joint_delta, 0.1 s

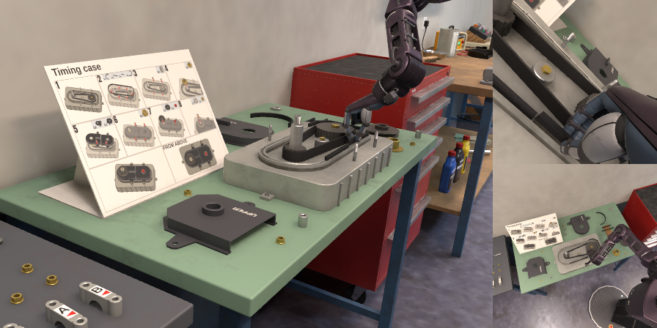R joints 69 43 -119 104 28 -79 132, 442 -232 89, -3 -4 -100, 72 -70 1, 1, tips 12 34 105, 19 48 105, 6 48 106, -8 35 50, -18 34 45. Torso joints 883. Base. Camera 1012 963 455, -23 -91 -33, -97 22 7

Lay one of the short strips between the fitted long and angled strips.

R496498500496497502501499t501507498i499497499m500497499r500499500l500500500 B500500500
